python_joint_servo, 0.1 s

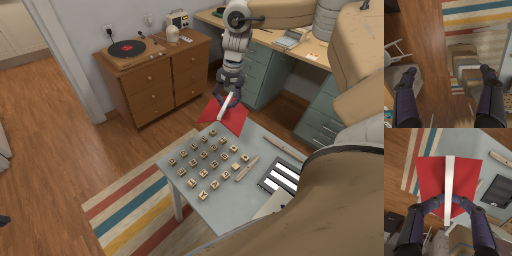R joints 110 54 -121 83 -76 13 -90, 407 -465 230, 1 -1 -100, -89 -45 0, 7, tips 0 -12 145, 0 12 146. L joints 121 31 -102 115 -83 26 -97, 346 221 345, 0 0 -100, 0 -100 0, 126, tips 0 75 146, 0 -74 147. Torso joints 605. Base. Head -38 48. Camera 78 -50 676, 52 -41 -75, -62 -79 0
right.servo_j([1.927, 0.943, -2.120, 1.448, -1.332, 0.222, -1.565])
right.gripper.move(0.007)
right.move_thumb(0.000, -0.012, 0.145)
right.move_index(0.000, 0.012, 0.146)
left.servo_j([2.120, 0.547, -1.776, 2.011, -1.452, 0.448, -1.699])
left.gripper.move(0.126)
left.move_thumb(0.000, 0.075, 0.146)
left.move_index(0.000, -0.074, 0.147)
torso.move(0.605)
base.move(0.000, 0.000, 0.000)
head.move(-0.665, 0.840)

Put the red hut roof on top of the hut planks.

right.servo_j([2.011, 0.871, -2.153, 1.579, -1.327, 0.272, -1.601])
right.gripper.move(0.000)
right.move_thumb(0.000, 0.012, 0.132)
right.move_index(0.000, -0.023, 0.125)
left.servo_j([2.120, 0.549, -1.776, 2.013, -1.452, 0.447, -1.698])
